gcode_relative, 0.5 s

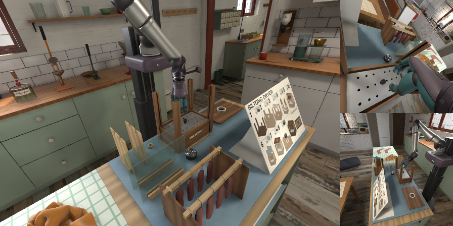R 426 -95 188, 0 1 -100, 73 -69 -1, 35, tips 15 22 125, 24 71 126, 6 72 125, -10 40 66, -21 39 59. Base. Camera 956 -596 597, -68 53 -51, 65 76 -8

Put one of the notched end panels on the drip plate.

G91 G1 X-5.4 Y-89.2 Z69.8 A-0.1 B-0.1 C-13.4 S34.5
